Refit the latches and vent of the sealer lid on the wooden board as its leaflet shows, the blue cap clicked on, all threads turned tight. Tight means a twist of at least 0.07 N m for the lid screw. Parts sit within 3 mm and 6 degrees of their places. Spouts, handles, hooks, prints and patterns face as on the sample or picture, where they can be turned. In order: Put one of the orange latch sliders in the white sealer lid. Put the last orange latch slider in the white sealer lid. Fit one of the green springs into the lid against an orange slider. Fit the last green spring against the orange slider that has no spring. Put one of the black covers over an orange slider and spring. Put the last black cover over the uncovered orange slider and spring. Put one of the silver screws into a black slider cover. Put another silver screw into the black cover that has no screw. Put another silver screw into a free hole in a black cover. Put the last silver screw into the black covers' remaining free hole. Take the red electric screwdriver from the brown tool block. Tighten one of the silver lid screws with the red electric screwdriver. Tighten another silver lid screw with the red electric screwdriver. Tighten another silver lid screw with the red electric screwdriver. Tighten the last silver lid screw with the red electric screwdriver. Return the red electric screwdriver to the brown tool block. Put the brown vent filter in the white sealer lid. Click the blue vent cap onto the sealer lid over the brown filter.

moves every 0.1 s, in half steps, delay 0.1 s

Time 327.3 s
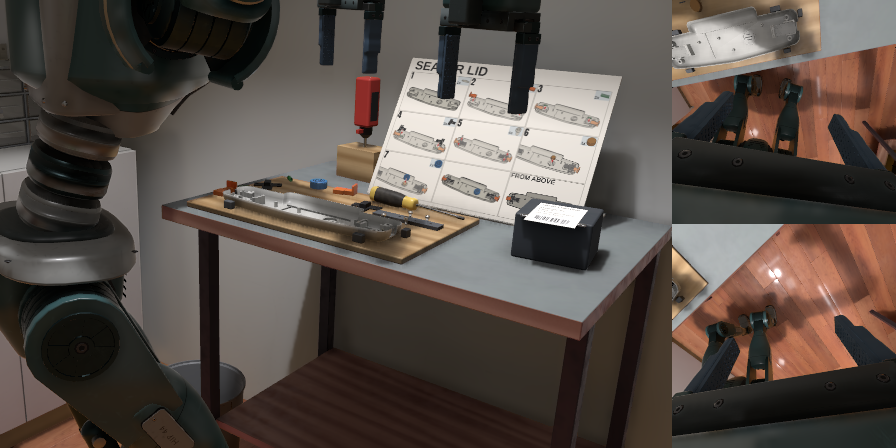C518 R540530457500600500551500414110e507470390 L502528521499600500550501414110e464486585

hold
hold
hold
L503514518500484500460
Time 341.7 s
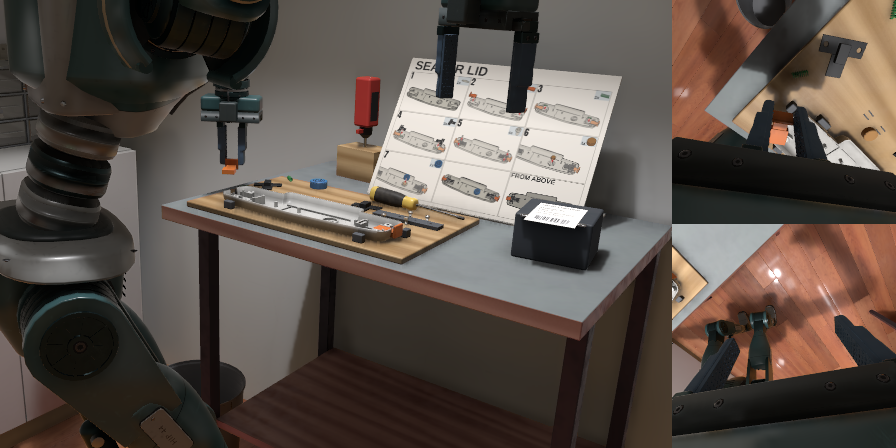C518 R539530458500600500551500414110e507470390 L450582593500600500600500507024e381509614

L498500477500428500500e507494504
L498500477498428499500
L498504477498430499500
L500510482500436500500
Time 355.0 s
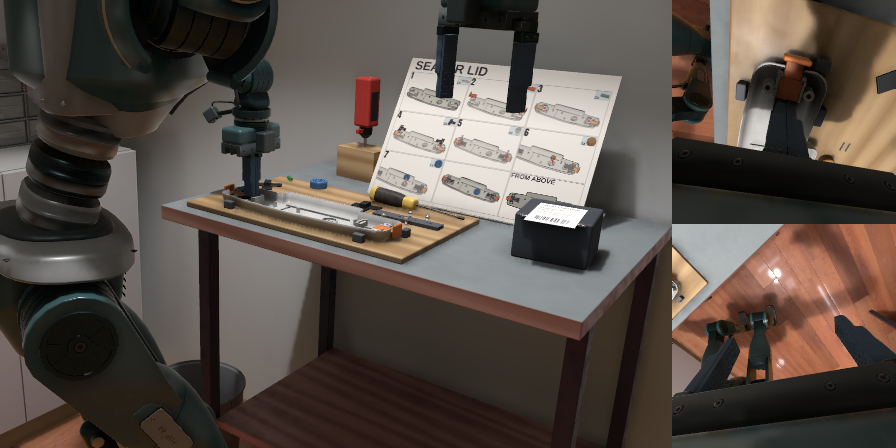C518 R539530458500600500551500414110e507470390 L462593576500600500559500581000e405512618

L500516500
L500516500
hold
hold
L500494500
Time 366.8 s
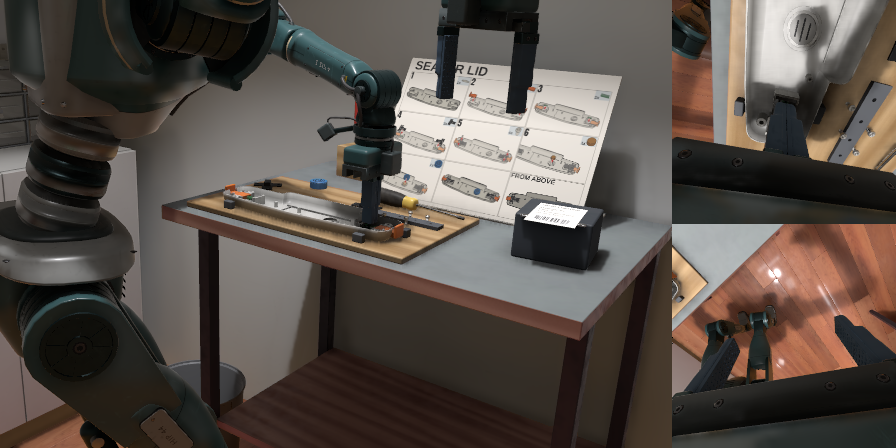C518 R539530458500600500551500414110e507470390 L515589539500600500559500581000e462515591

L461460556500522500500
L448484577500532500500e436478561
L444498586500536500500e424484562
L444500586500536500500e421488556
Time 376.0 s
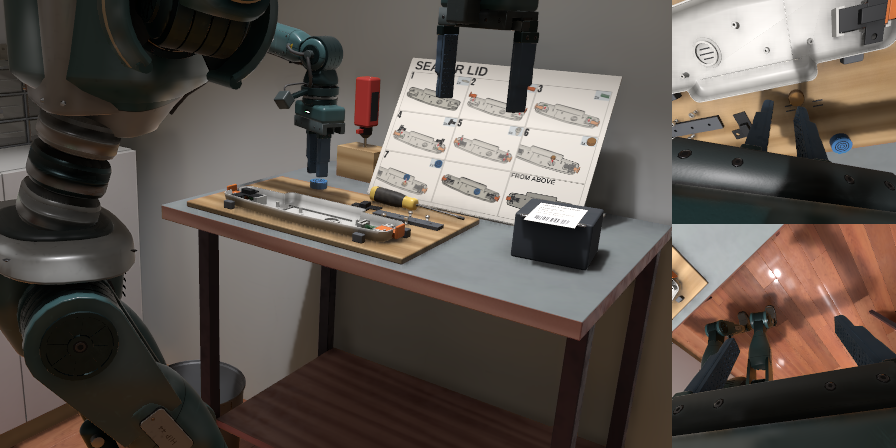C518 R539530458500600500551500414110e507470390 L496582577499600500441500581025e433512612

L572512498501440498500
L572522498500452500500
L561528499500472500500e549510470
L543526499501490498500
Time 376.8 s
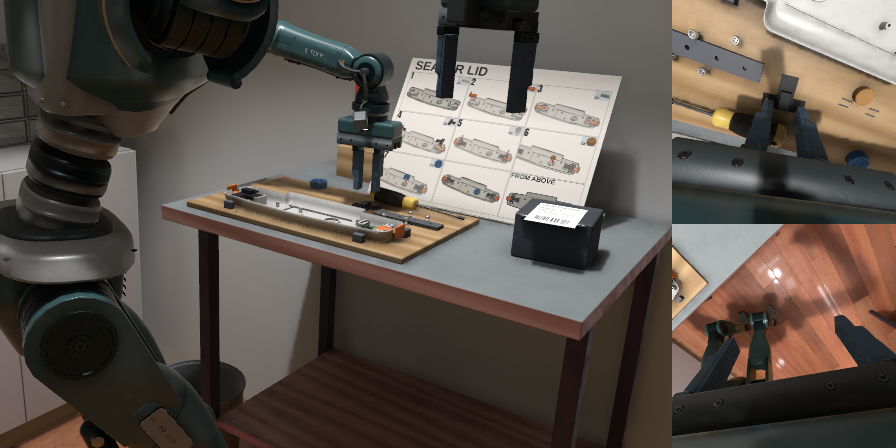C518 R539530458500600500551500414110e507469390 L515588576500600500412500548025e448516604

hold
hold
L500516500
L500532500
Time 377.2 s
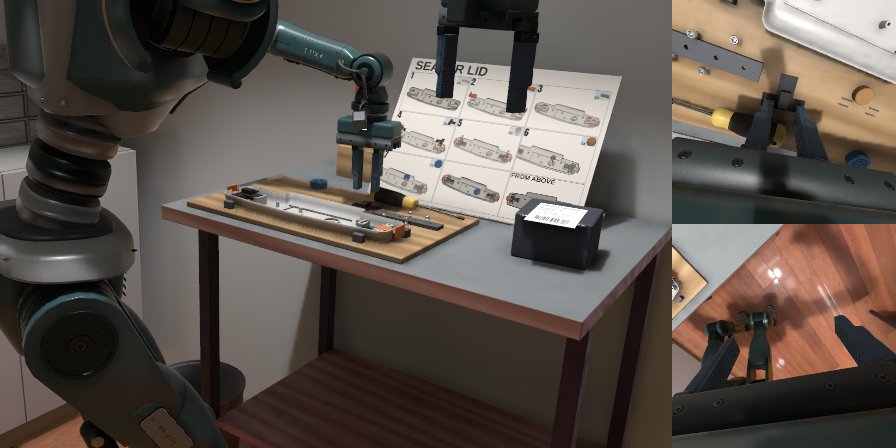C518 R539530458500600500551500414110e507469390 L515590577500600500413500548025e447516604

L498536499
L500530500
L500518500
hold
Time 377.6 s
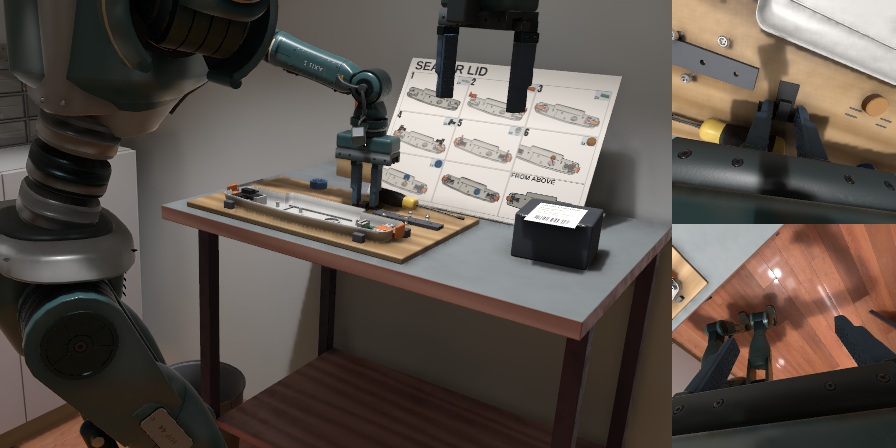C518 R539530458500600500551500414110e507470390 L515596576500600500413500549025e448520603

hold
L501500498498500499475
hold
hold
hold
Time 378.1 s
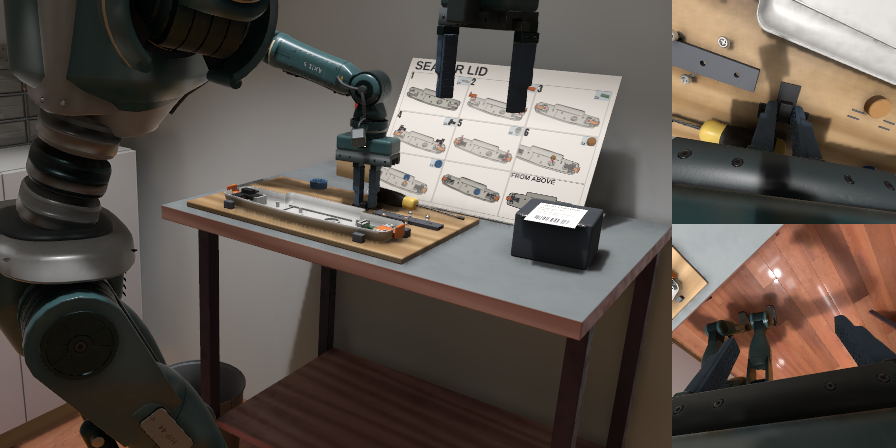C518 R539530458500600500551500414110e507469390 L515596576500600500413501549013e448520603

hold
hold
L500480500
L498458499500504500500
L500446487500520500500
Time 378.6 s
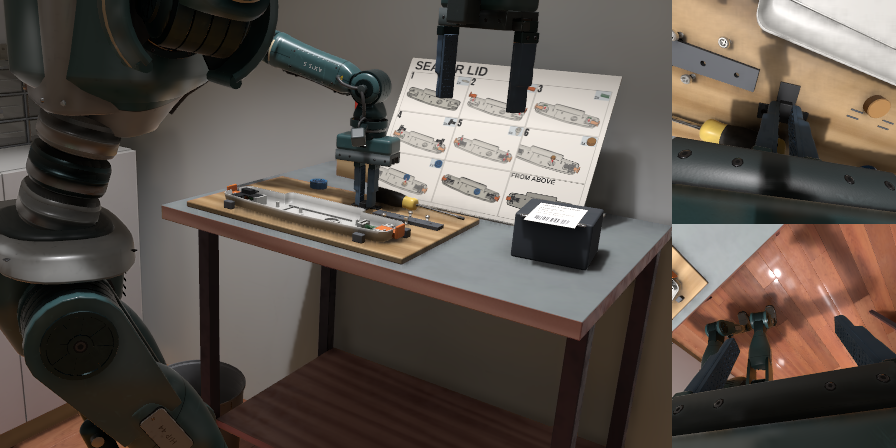C518 R539530458500600500551500414110e507469390 L515593576500600500413501549012e447518604

L501448474502538501500
L501464464502554501500
L501486459499564502500
L503498456499566502500
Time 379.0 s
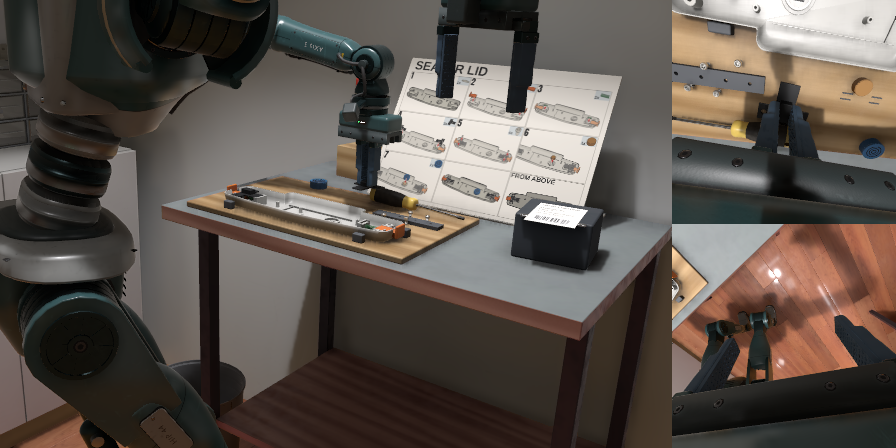C518 R539530458500600500551500414110e507469390 L515584570500600500433500574012e449514603

L503500456500566500500
L500500456501566498500
L500500456500568500500
L502500454500568500500
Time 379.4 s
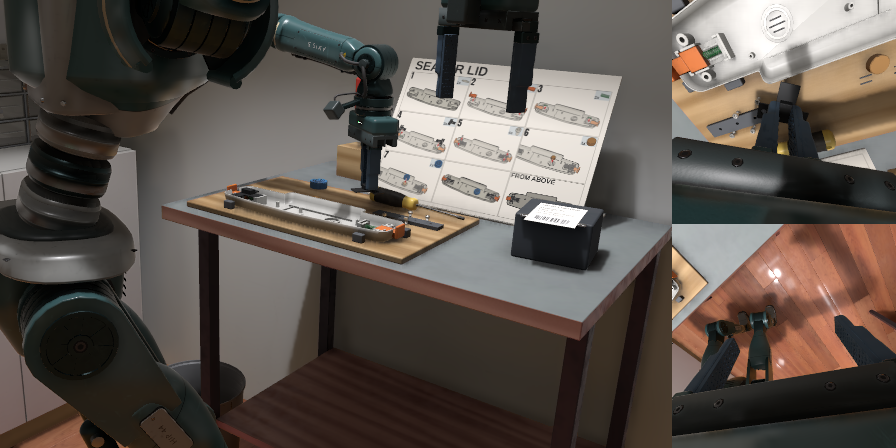C518 R539530458500600500551500414110e507469390 L516584561500600500477500597012e454514599

L503502456500566500500
L502502454500566500500
L500502453500566500500
L501508446500564500500
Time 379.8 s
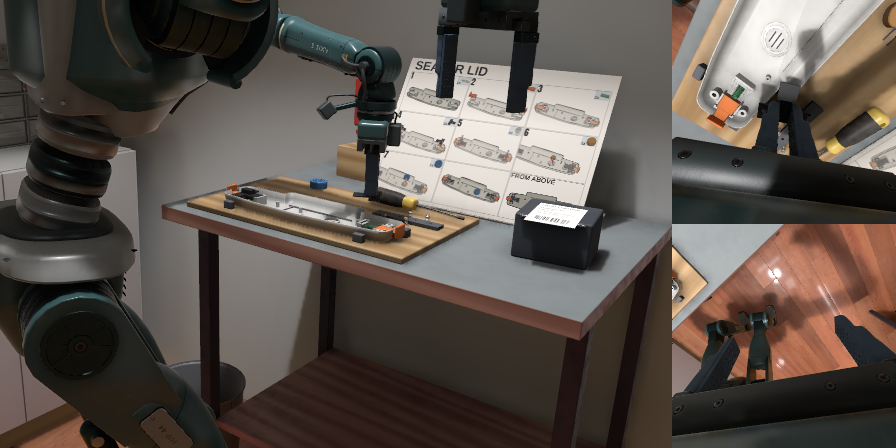C518 R539530458500600500551500414110e507469390 L516584549500600500534500594012e458514595

L503516440500558500500e530504468
L503522447500534500500e524506471
L502520457500512500500
L501514477
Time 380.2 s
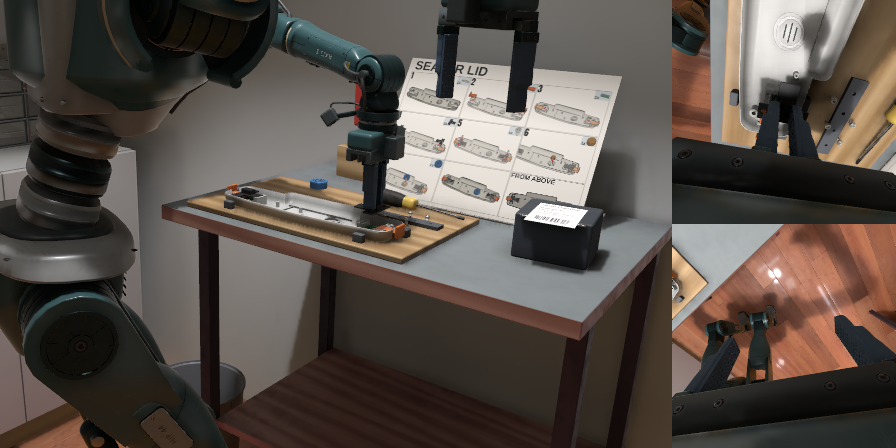C518 R539530458500600500551500414110e507469390 L516588539500600500558500581012e464516589

hold
hold
hold
L507502495501500493500
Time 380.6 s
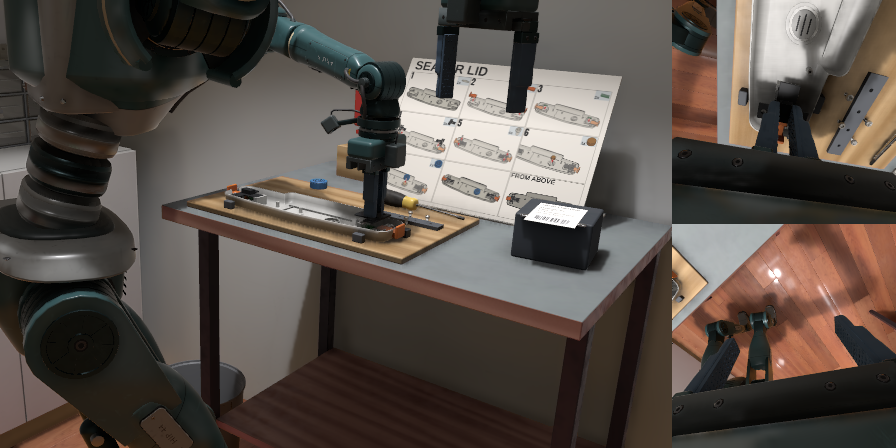C518 R539530458500600500551500414110e507469390 L517589537500600500558500581012e464516588

L514504493502500486500
L512506492502502486500
L509506495501500490500
L505508497
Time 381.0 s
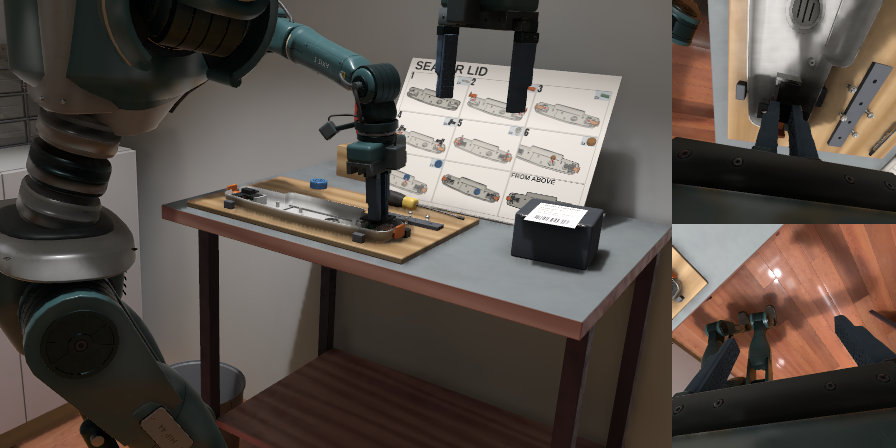C518 R539530458500600500551500414110e507469390 L519590536509600501558494581012e464517588

L501508498
L496506499
L490504499
L493506499499500510500
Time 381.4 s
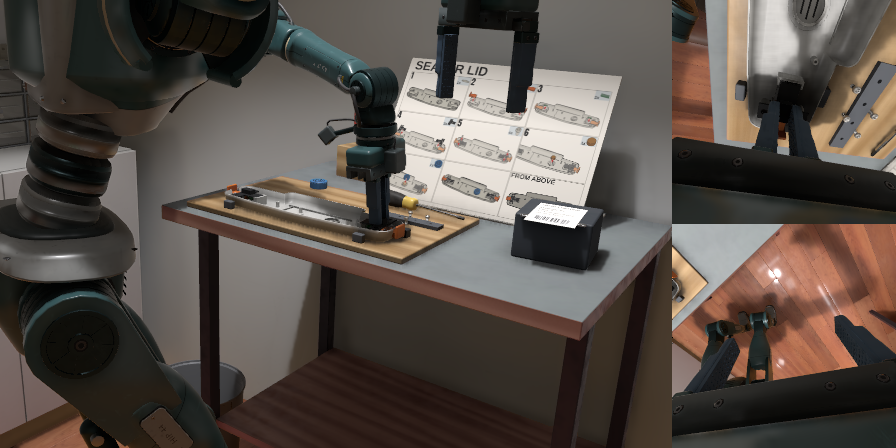C518 R539530458500600500551500414110e507469390 L518591535509600501558494581012e464517588

L500508500497500519500
L503506500497500516500
hold
hold
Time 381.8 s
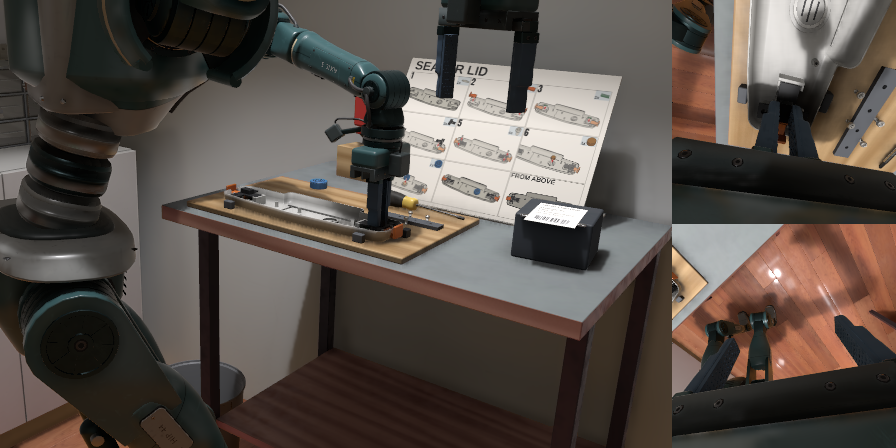C518 R539530458500600500551500414110e507469390 L518592535499600500558501581012e466518586

L500502500
L500502500501500498510
L500502500501500498507
hold
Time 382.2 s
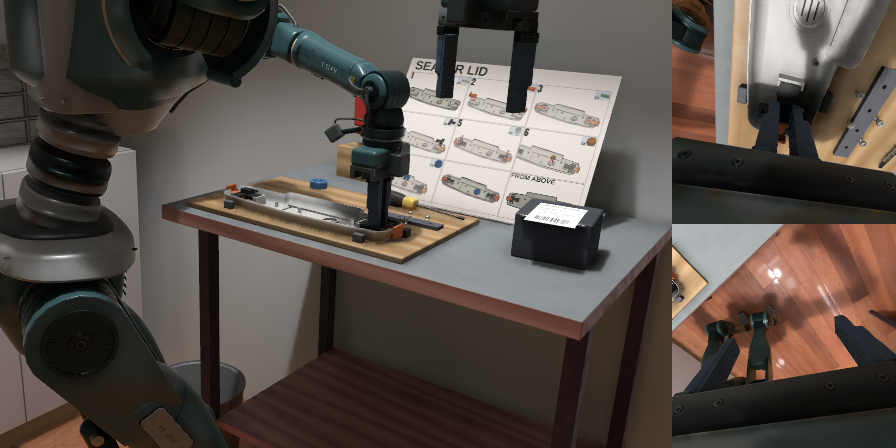C518 R539530458500600500551500414110e507469390 L518592535500600500558500581012e465518586

hold
hold
hold
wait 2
L500482500
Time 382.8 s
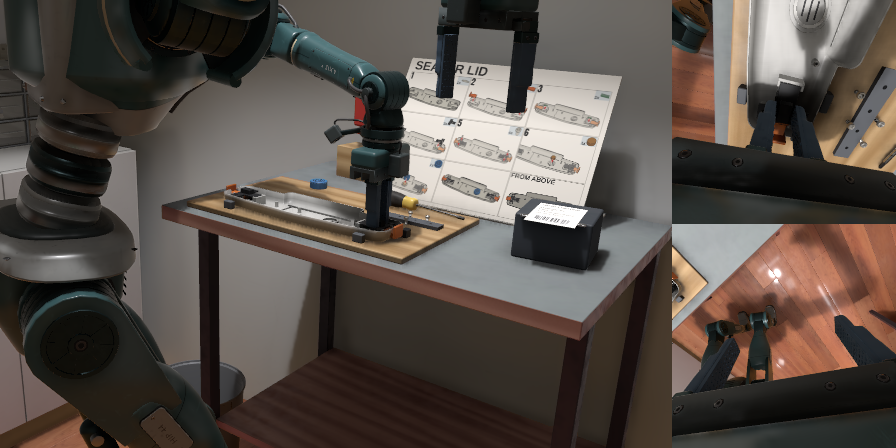C518 R539530458500600500551500414110e507469390 L518592535500600500558500581019e465519586

L503464503500504500500
L514452512500518500500
L525454523500534500500
L539472535500548500500
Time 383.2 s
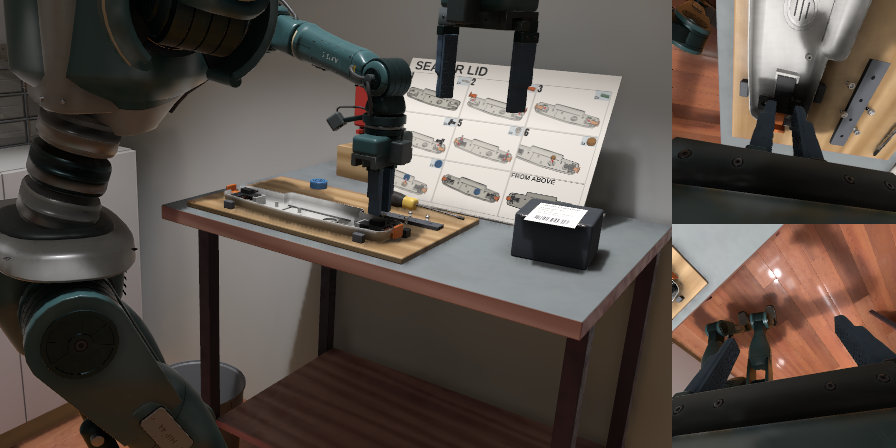C518 R539530458500600500551500414110e507469390 L520585537500600500566500575019e466514587

L547490540500558500500
L551500542502562501500
L552502544502562501500
L552510547500554500500
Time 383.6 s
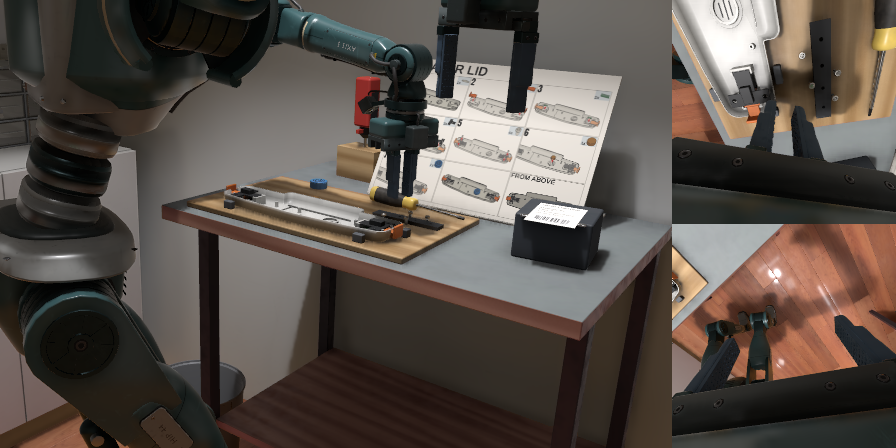C518 R539530458500600500551500414110e507469390 L530582546500600500591500541019e468514584

L551518545498542499500
L543524536501524498500
L531522526501508498500
L515514513
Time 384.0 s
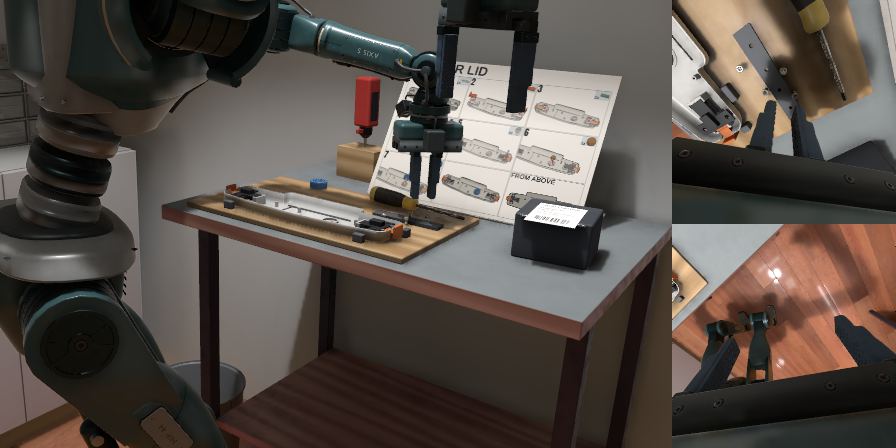C518 R539530458500600500551500414110e507469390 L541587555500600500599500517019e471517578

hold
hold
hold
L500514503
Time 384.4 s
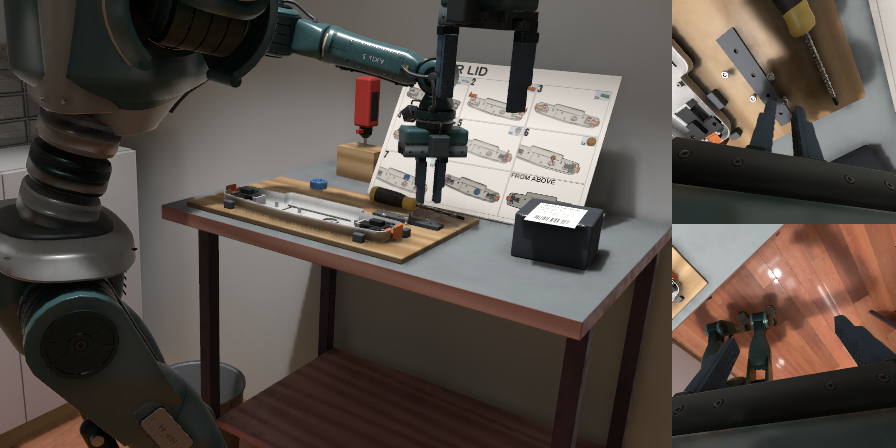C518 R539530458500600500551500414110e507469390 L542587555500600500599500517019e471517577

L502530504
L502536501
L500532500
L500518500
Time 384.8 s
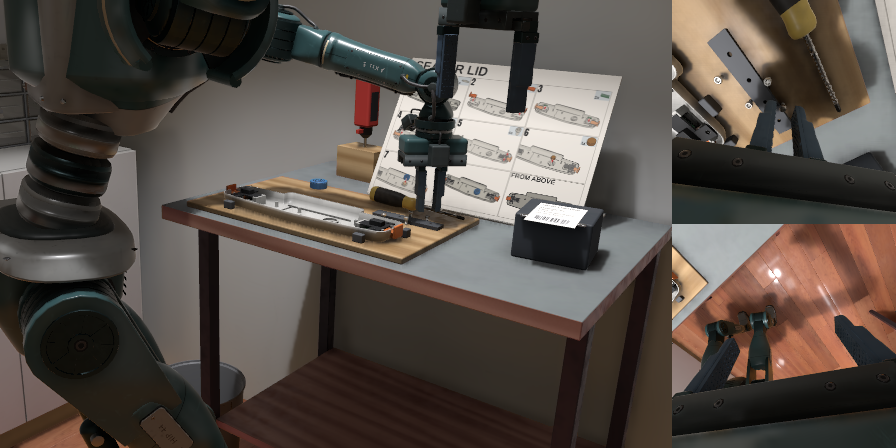C518 R539530458500600500551500414110e507469390 L542593556500600500599500517019e471521575

L500506500
hold
L500500500500500500481
hold
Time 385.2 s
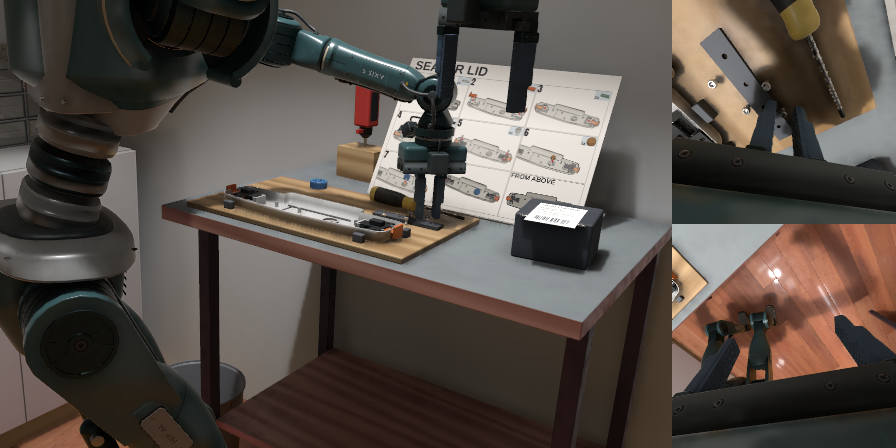C518 R539530458500600500551500414110e507469390 L542595556500600500599500517015e472521575

hold
hold
hold
hold
L500482500
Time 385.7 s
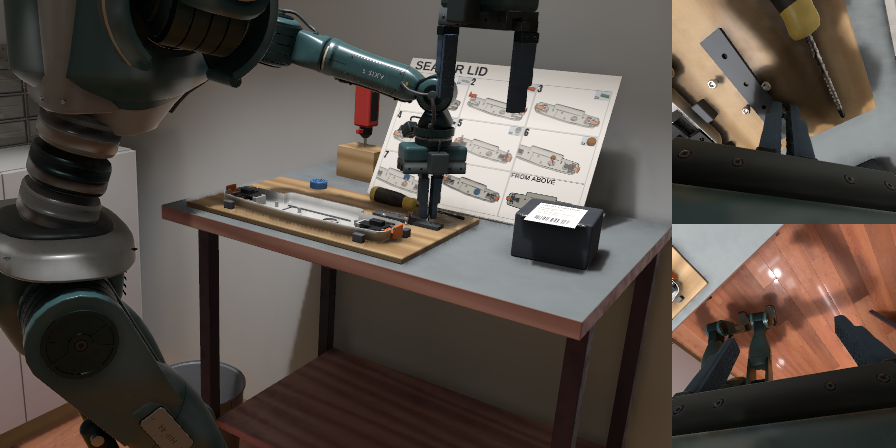C518 R539530458500600500551500414110e507469390 L542595556500600500599500517007e472521575

L498462499500502500500
L491448492500514500500
L481444482500528500500
L470462470500544500500
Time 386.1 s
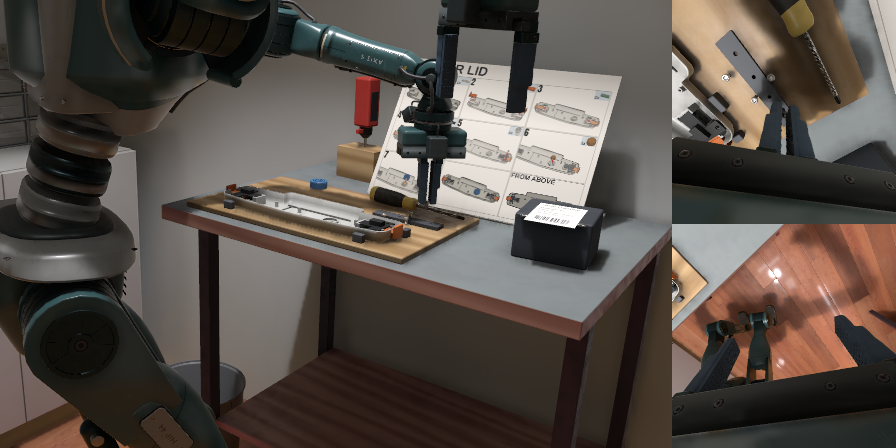C518 R539530458500600500551500414110e507469390 L540585554501600500600499506007e470516579

L461484462502556501500
L457498458500562503500
L456502455499562502500
L452506452500556500500
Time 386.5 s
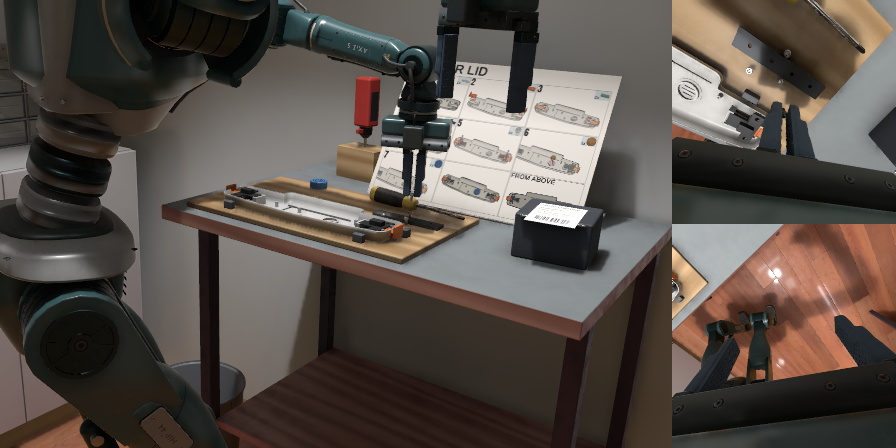C518 R539530458500600500551500414110e507469390 L531583545500600500593500462007e468514584

L449510452500548500500
L457516458499528502500
L469516469499510502500
L484510484
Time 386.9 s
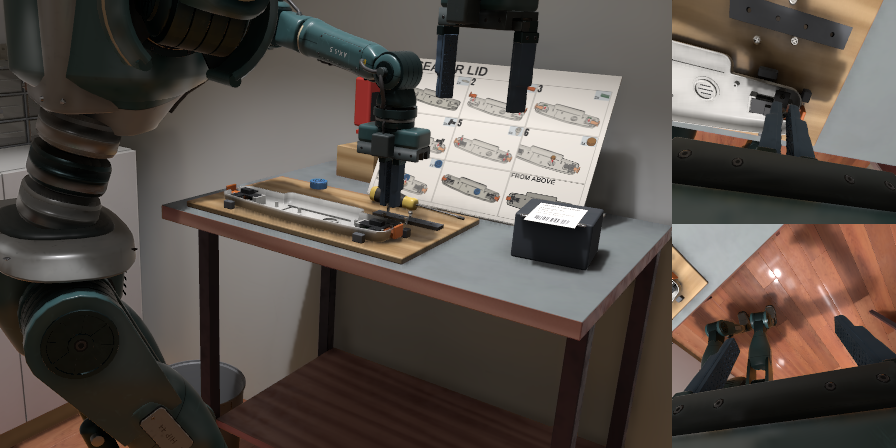C518 R539530458500600500551500414110e507469390 L522586536500600500581500442007e467515585

hold
L500500500
hold
L500500497
L492502488
L484504479
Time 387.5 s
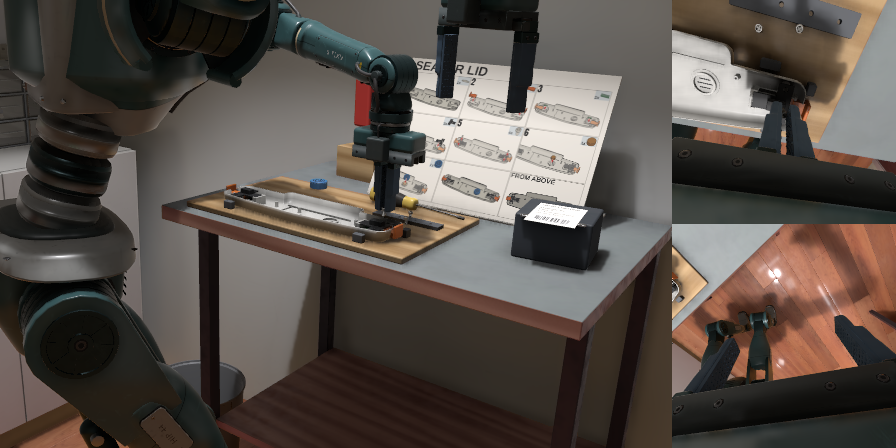C518 R539530458500600500551500414110e507469390 L521586535500600500581500442007e467515585

L481508476
L483514480
L489520488
L497520495
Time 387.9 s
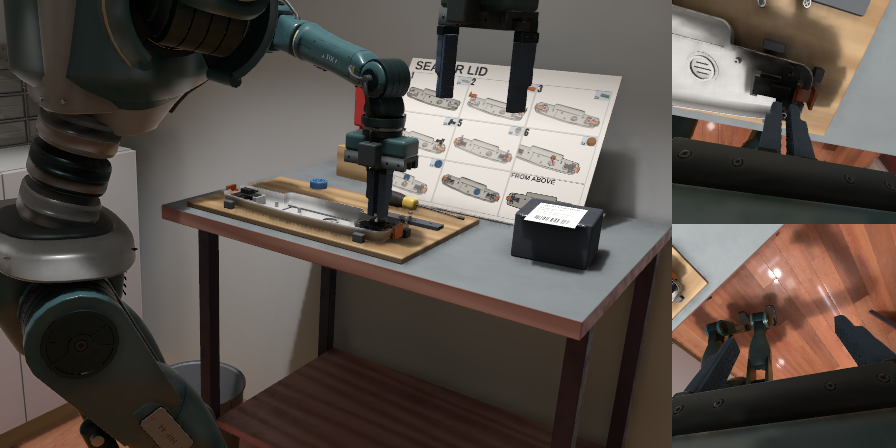C518 R539530458500600500551500414110e507469390 L517588531500600500581500442007e467517584

L498514499
L498508499
L500506500
hold
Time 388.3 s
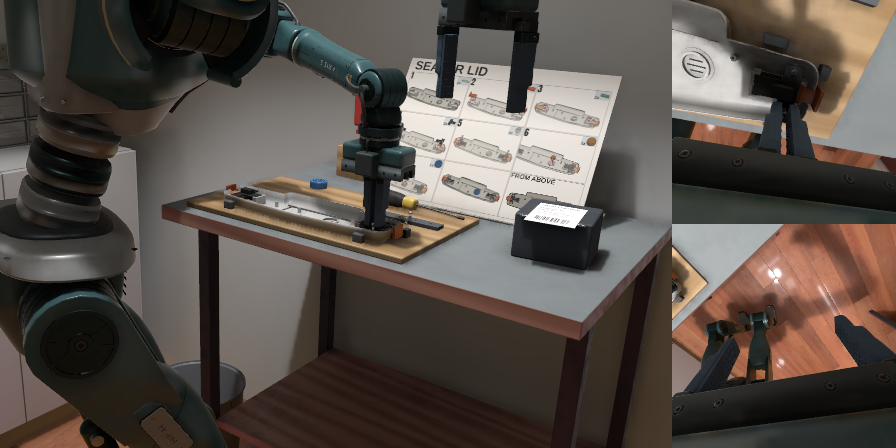C518 R539530458500600500551500414110e507469390 L517591530500600500581500442007e467518584

L500502500
hold
hold
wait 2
L500500500500500500510
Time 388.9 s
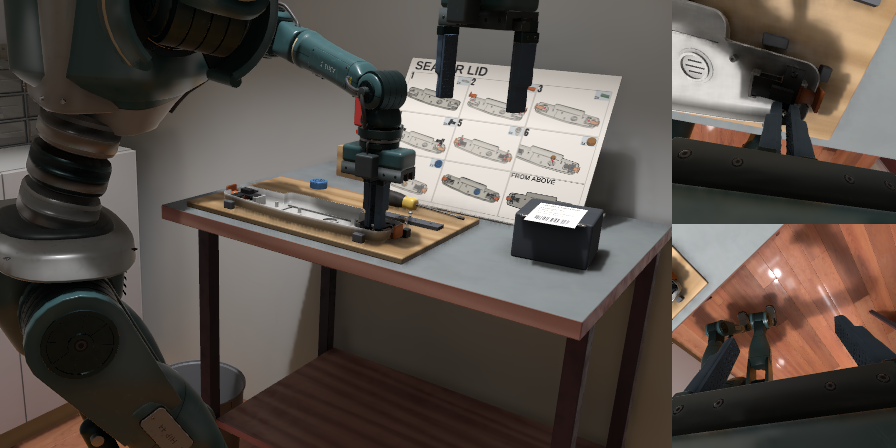C518 R539530458500600500551500414110e507469390 L517592530500600500581500442007e467518584

L500500500500500500506
hold
hold
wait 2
L500484500
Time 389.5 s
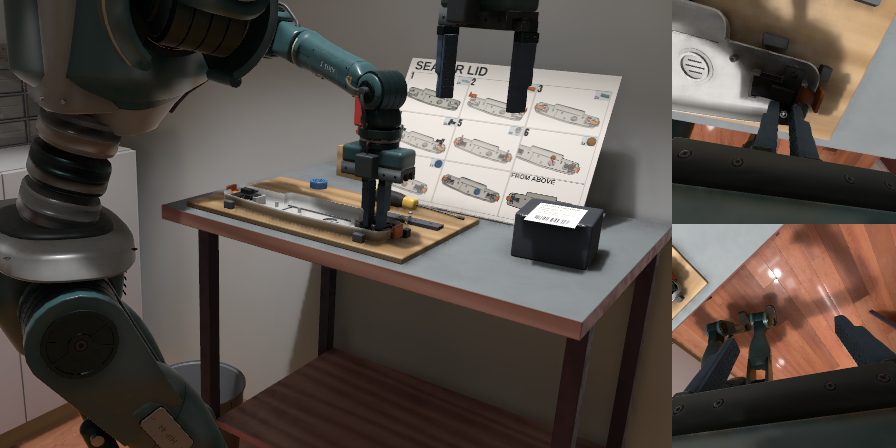C518 R539530458500600500551500414110e507469390 L517592530500600500581500442013e467518584

L500466503
L505456522
L510458545500500500507
L516474565
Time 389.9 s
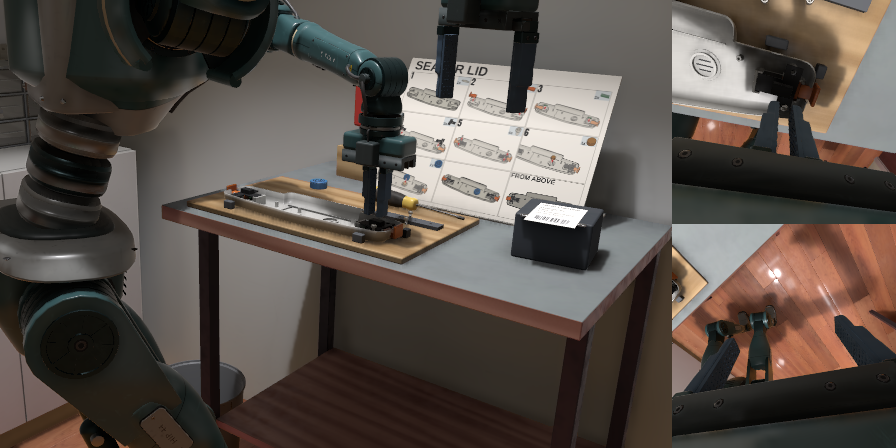C518 R539530458500600500551500414110e507469390 L517584534500600500581500442013e465513587

L517494579
L518510581
L515520573
L512524554
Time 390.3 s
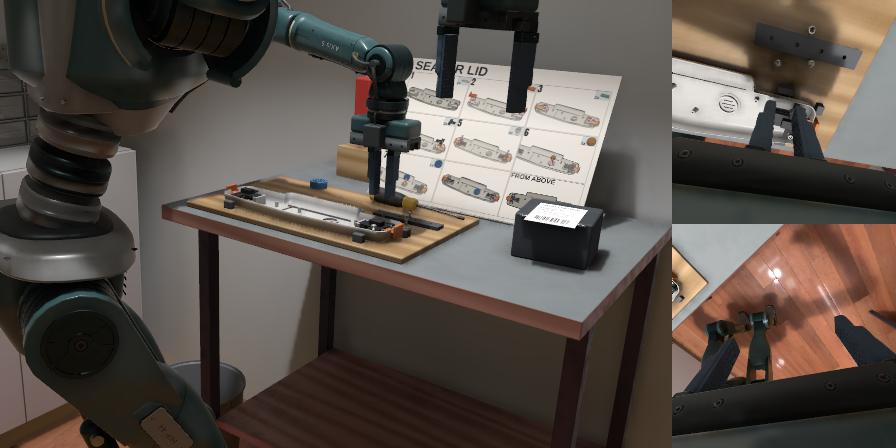C518 R539530458500600500551500414110e507469390 L521584550500600500581500442020e460514593

L508522538
L503512518
hold
hold
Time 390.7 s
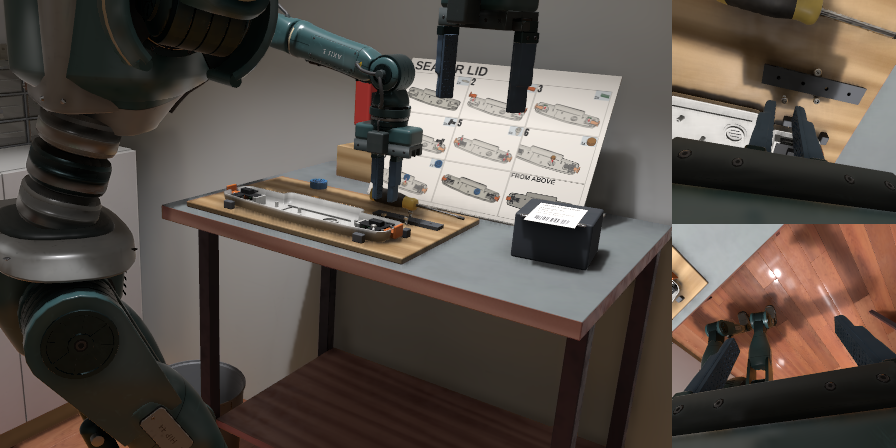C518 R539530458500600500551500414110e507469390 L522587557500600500581500442020e459515594

L500516497
L500532497
L500536497
L498530499
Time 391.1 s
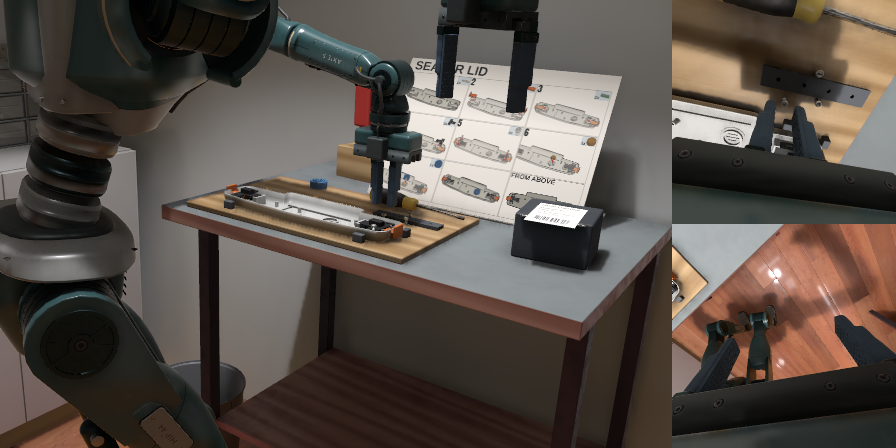C518 R539530458500600500551500414110e507469390 L522592556500600500581500442020e460518593

L498518499
hold
hold
L502500501500500500480
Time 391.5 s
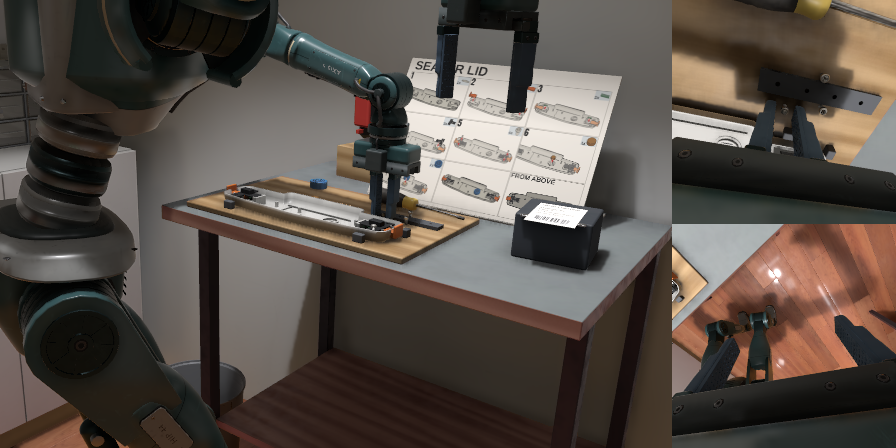C518 R539530458500600500551500414110e507469390 L522595556500600500581500442020e460519593

hold
hold
hold
hold
